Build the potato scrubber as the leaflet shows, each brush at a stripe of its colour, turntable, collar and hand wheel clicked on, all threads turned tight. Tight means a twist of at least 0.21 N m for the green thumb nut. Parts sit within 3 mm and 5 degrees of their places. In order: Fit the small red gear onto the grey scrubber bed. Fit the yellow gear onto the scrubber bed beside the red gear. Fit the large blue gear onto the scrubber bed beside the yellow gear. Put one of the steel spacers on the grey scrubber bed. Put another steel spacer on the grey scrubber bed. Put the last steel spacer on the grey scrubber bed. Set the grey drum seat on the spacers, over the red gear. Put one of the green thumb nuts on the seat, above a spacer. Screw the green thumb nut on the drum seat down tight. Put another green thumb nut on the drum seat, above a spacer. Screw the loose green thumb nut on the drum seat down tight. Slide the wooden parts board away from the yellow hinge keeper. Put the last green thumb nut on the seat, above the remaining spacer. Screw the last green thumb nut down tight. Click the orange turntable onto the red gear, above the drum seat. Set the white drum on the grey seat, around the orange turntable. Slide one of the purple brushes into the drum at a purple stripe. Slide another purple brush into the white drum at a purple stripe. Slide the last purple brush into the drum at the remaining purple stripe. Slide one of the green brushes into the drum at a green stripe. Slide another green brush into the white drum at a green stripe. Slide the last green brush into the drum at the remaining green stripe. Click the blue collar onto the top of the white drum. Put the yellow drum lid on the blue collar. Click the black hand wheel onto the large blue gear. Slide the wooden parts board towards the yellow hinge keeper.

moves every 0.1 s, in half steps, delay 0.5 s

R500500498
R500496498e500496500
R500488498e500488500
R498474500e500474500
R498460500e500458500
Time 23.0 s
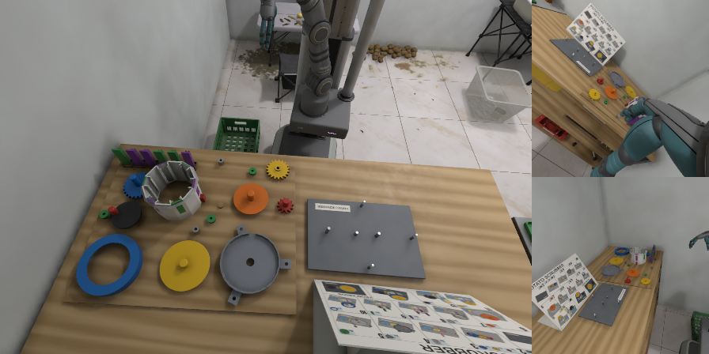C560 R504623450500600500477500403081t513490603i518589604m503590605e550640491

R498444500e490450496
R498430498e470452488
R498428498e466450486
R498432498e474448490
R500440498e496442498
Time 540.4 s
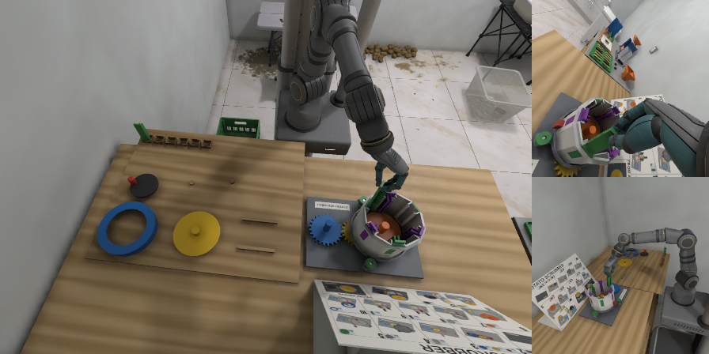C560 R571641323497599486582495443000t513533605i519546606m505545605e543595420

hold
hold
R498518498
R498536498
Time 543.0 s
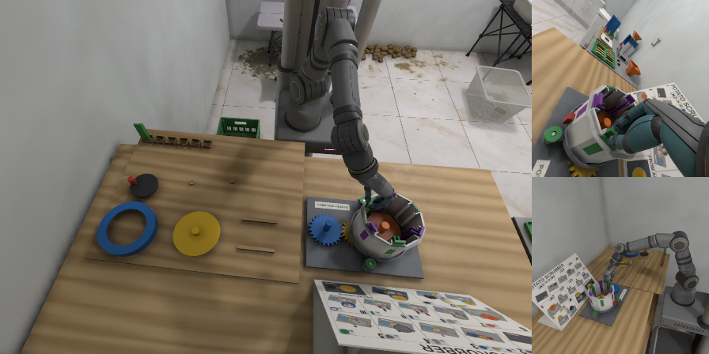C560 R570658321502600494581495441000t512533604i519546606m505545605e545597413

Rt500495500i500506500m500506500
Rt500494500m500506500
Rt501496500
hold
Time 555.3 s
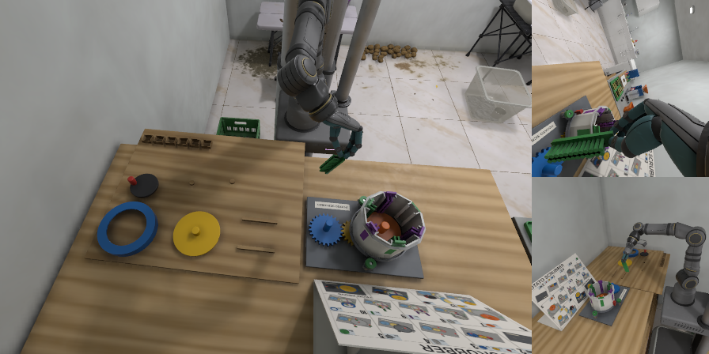C560 R553630337512590457599487500000t512531604i519543605m505542604e537593429

R620530449496464498500
R588546463496474498500
R554554478
R524542490
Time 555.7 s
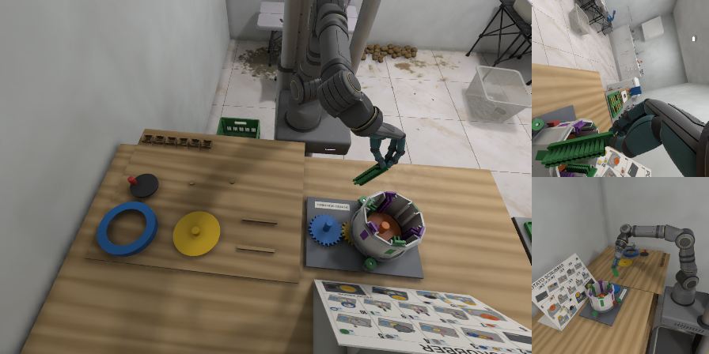C560 R575627328522589459597487522000t512531604i519543605m507542605e544596414

R508524496498498498500
R500510498
Ri499491496m498493496
hold
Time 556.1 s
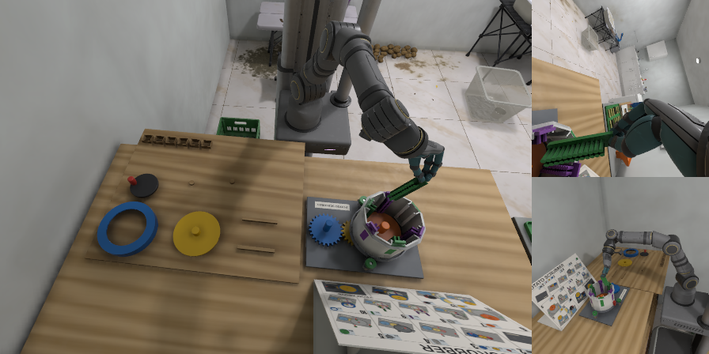C560 R593632321529588462591487540000t512531604i519543605m507542605e550602402

hold
R498498500t502509497i498495497m498495496
hold
Rm499495497
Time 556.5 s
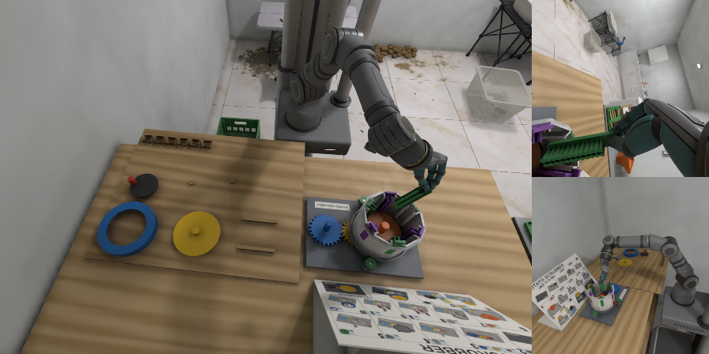C560 R595636320531587462590486541000t512531604i519543605m507542605e550603402

R496498502
hold
hold
hold
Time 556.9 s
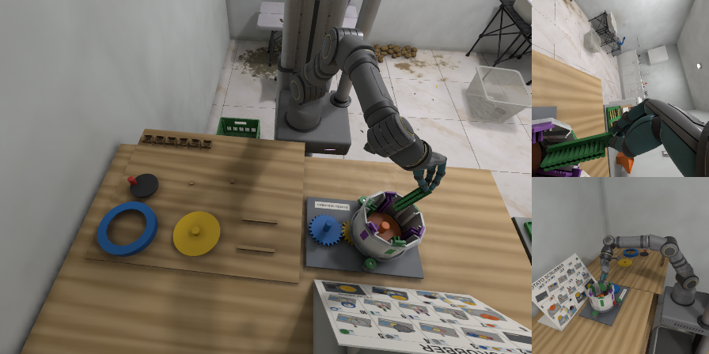C560 R595636320531587462590486541000t511531604i520542605m506542605e550603402

hold
R498500502496500492500
R498502504490502484500
R498504504486502476500
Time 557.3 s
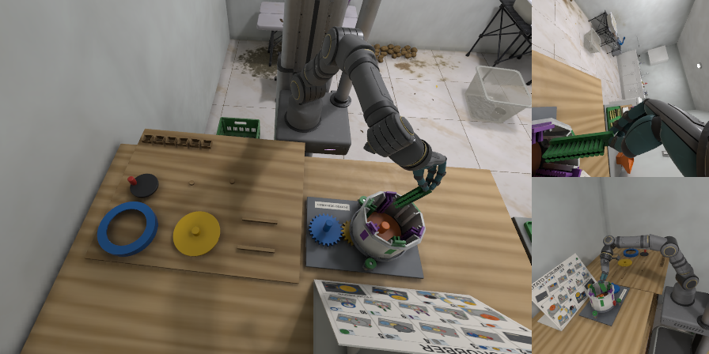C560 R595636320531587462590486541000t512531604i520543605m506542605e550603402

R496504506484502472500
R496504506484502472500
R496504506484502472500
R498504506484502472500
R498504504484504472500
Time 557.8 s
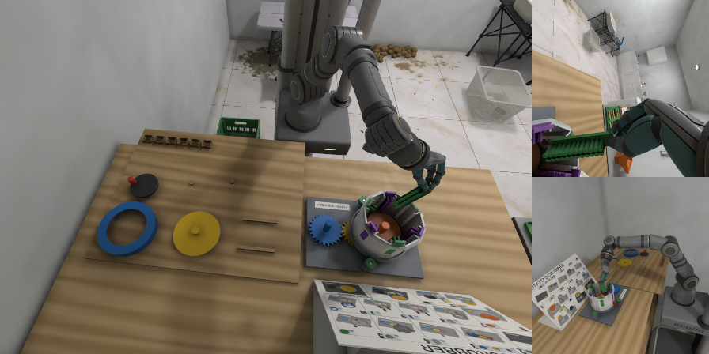C560 R595636320534585460590484541000t512531604i520543605m506542605e549601404

R498504504484504474500
R496504504486504476500
R496502504488502482500
hold
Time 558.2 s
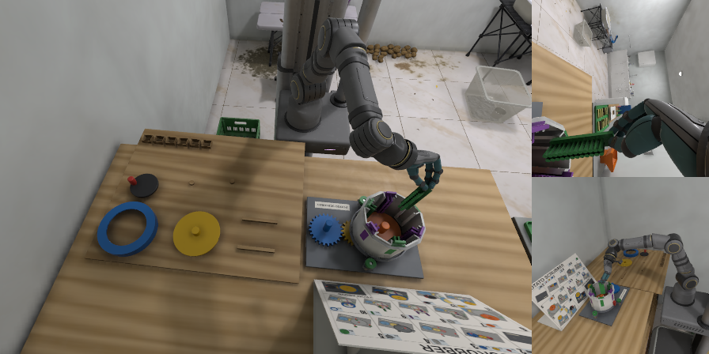C560 R595637321545575452587474542000t512531604i520543605m506542605e546599408

hold
R500500500
hold
hold
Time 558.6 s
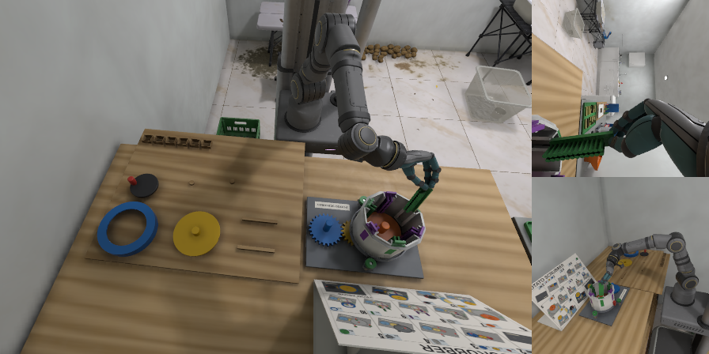C560 R595637321554564446584466543000t512531604i520543605m506542605e545598410

hold
hold
R498500500
R498506500
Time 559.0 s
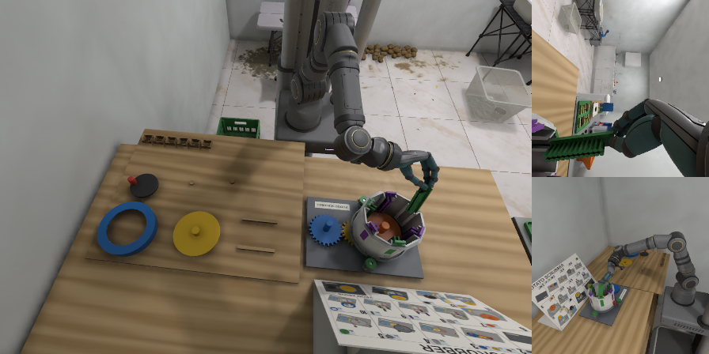C560 R595637322556561444583464544000t512531604i520543605m506542605e545598410

R498510500
R500512502
R502510504
R504506508
R506504510t503511496i499493497m499494496
R506504510t503512496i498492497m499493496
R504506508t503514495i498491496m498492495
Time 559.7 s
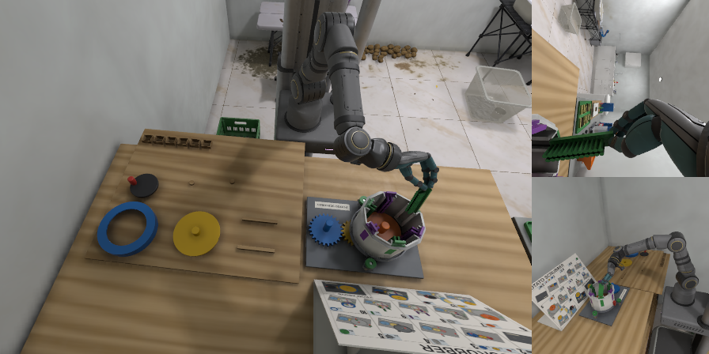C560 R595638322556561444583464544000t512531604i520543605m506542605e545598410

R502510504502500502500
R500512498506498502500t504514495
R500512492510498504500i497492497m501493497
R498500498500500500500
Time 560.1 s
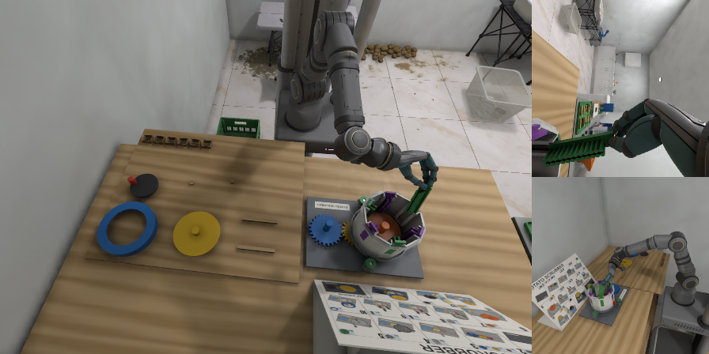C560 R596639323556561444582464544000t512531604i520543605m506543604e545598411

hold
Rt505512496i497490495m501491494
hold
hold
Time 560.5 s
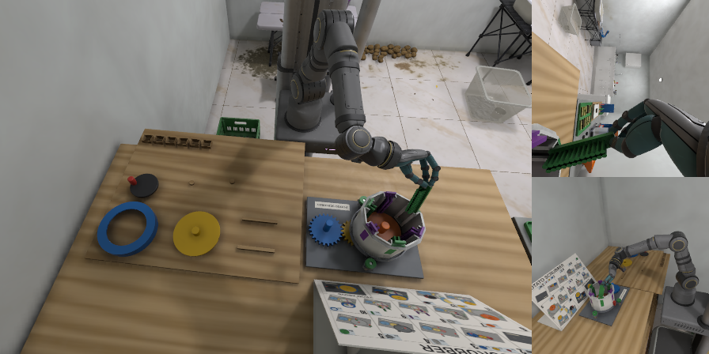C560 R597639324556562445582464544000t510532603i520542605m502543604e545598411

hold
hold
R498500494502496502500
R498498490506490502500
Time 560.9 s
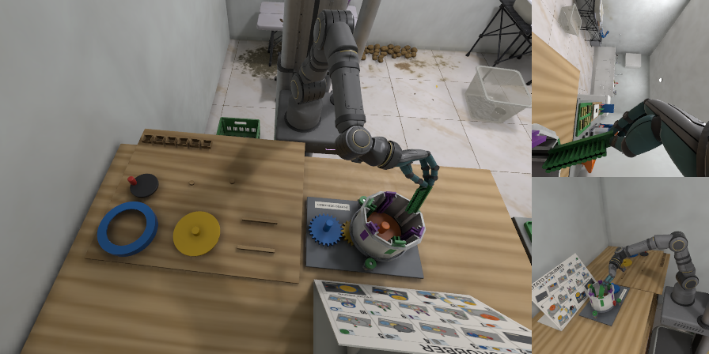C560 R597639324556561444582464544000t511532604i519543605m506543604e544597412

R498498486508484504500
R498500484510484504500
R498504486512488504500
R500508488512496504500
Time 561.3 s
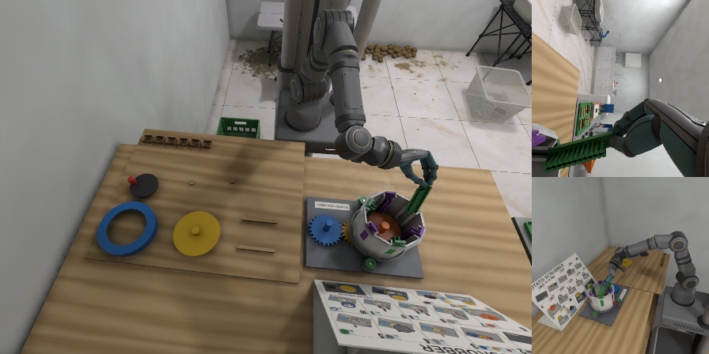C560 R597639324556561444582464544000t511531604i518543605m506543604e544597412

R500512488512500506500
R498500498500500500500
hold
hold
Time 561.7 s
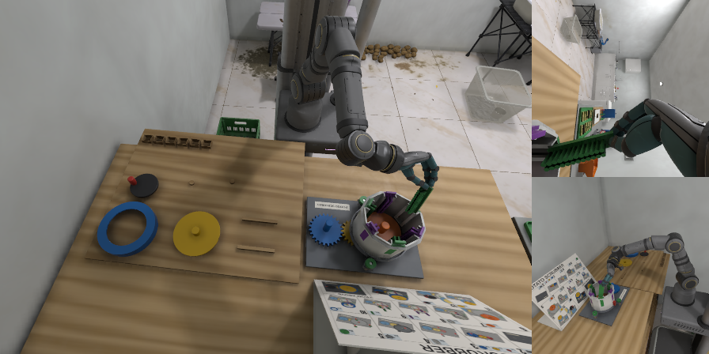C560 R597639323559564451580464549000t511531604i518543605m506543604e545599408

hold
hold
hold
hold
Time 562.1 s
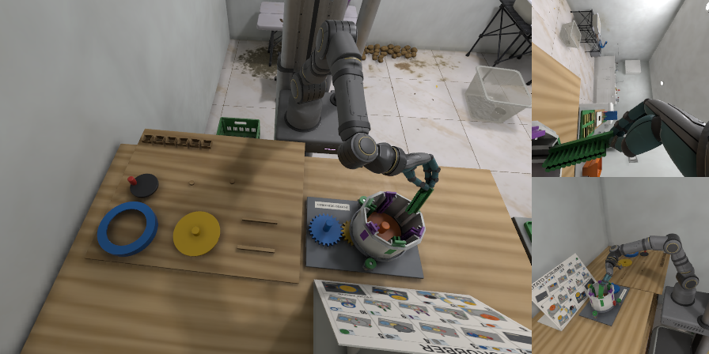C560 R597639322559567454580464548000t511532604i518543605m506543604e546600405

R498494498498504498500
R496488498496508498500
R494488498492514496500
R490490500490516496500t504511497i499491497m498493497
R492494500490514496500t504508497i500493497m498494497
R494496500494508498500t504509497m498495498
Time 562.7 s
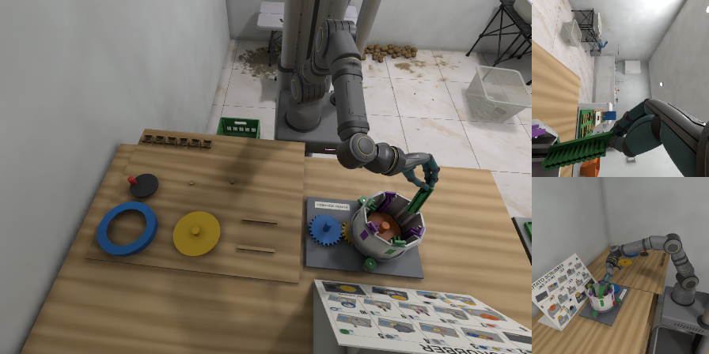C560 R596639322559565453579464549000t511532604i518543605m507543604e546600406

Ri499494497
Rm499496498
hold
Rt502510497m500497499
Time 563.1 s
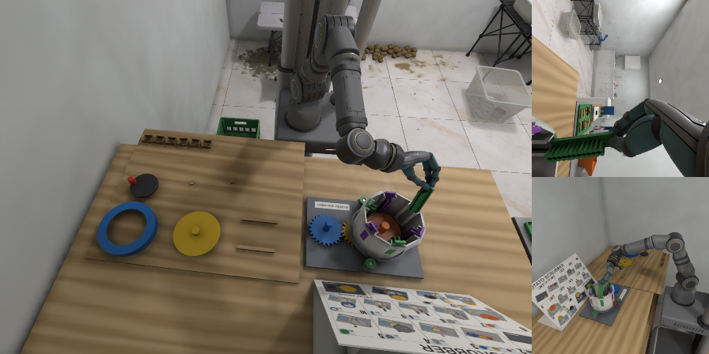C560 R596637322557562447582464545000t512531604i519543605m506542604e545599408

hold
hold
R498500498496500506500t501509497i498492497
R500502498492498512500
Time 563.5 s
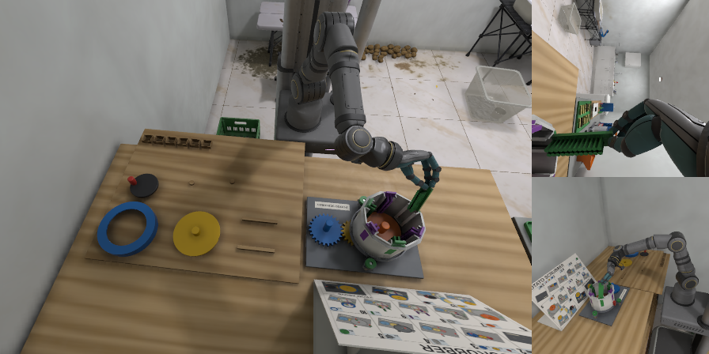C560 R595637322556561444583464544000t513530604i520543605m504542604e544598410

R500506498490498512500
R500508500492498510500t502510497m500498499
R500512502t503511497
R500512502
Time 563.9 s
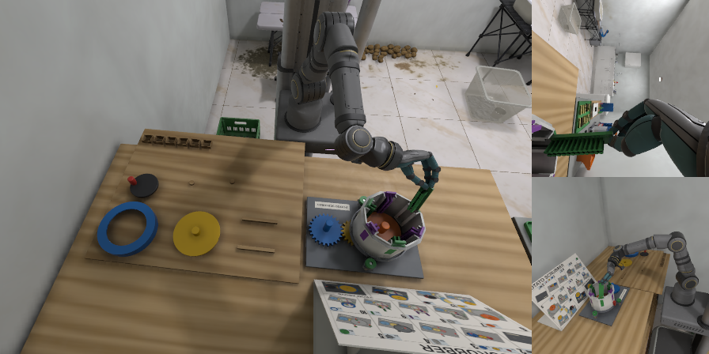C560 R595637322556561444583464544000t512531604i520543605m505540603e544598410

R502508506t502509497m500498499
R504504508t502506498i498494498m500499500
R506502512t502504498i499494498
R506502512t503506498
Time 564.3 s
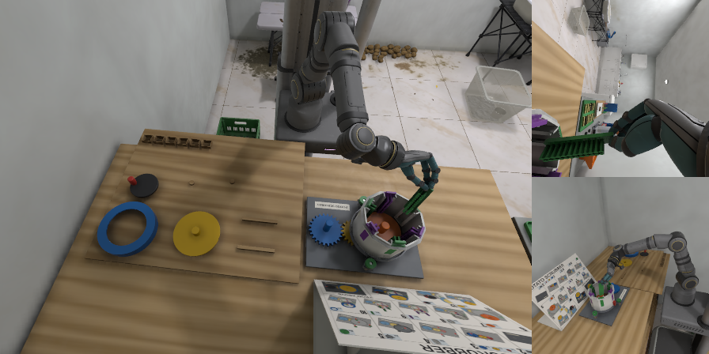C560 R595638321553562442584471546000t511532604i520542605m505540603e545598411

R504504508t503508497m500498499
R502508502502498502500t503507498m500499499
R500510496506498502500t502506499i498496499
R500510490510498504500
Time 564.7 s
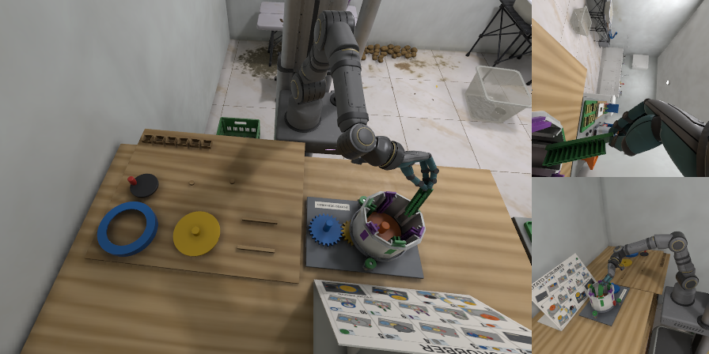C560 R596639323553562442584472546000t511532604i520543605m505539604e545597411

R500508488512498504500i498495498
R500506486514498506500t503507498i498494497m500499500
R502506484514498506500
R502506484514498506500
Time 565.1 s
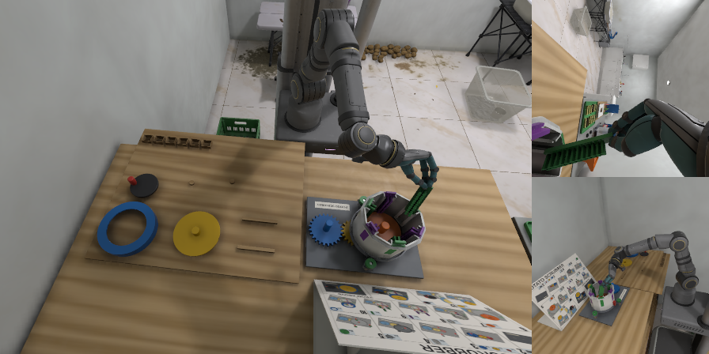C560 R597640323552563442584472546000t512531604i521542605m505539603e545597412

R502504484514498506500
R500506484514498506500
R500504484514498506500
R500506484512498506500
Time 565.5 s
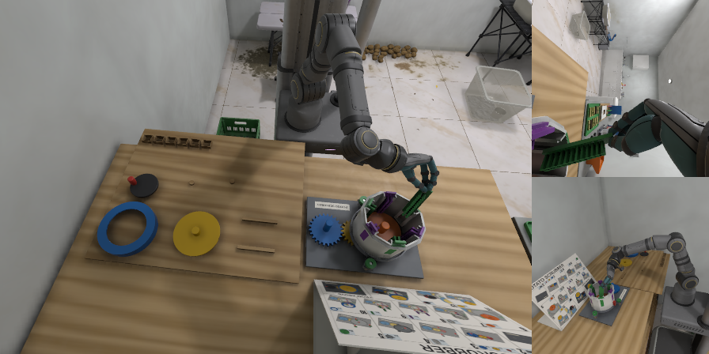C560 R597642322552567447584471546000t512531604i520542605m505539604e545598409

R500504488508498504500
hold
hold
hold
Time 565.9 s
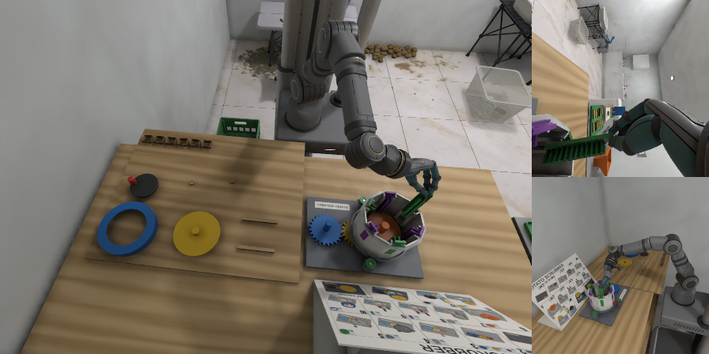C560 R598643320550573453585471544000t512532604i520542605m505539604e547601404

hold
hold
hold
hold
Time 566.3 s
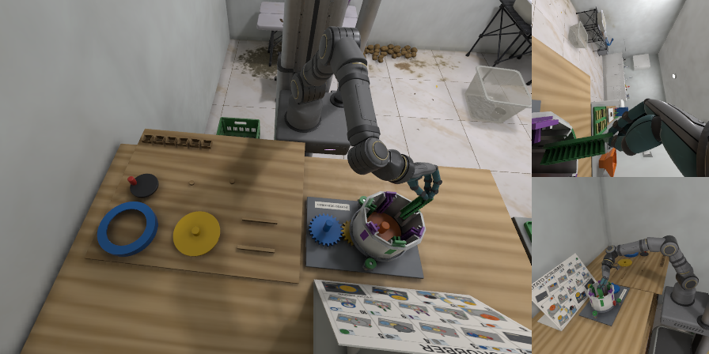C560 R598644318549576457585471544000t512532604i520542605m505539604e548602402

hold
hold
hold
hold
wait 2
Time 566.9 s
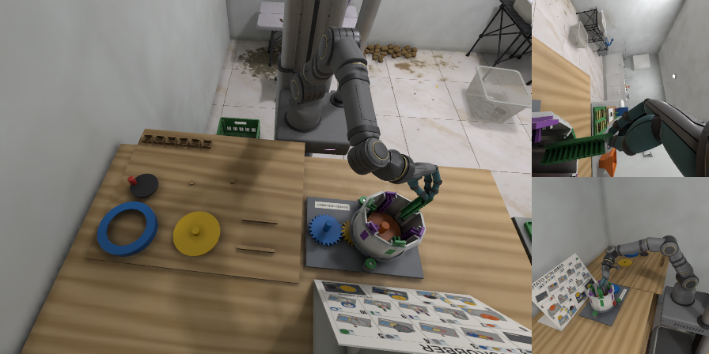C560 R598643318549576456585471544000t512532604i520542605m505539604e548602402

hold
hold
hold
hold
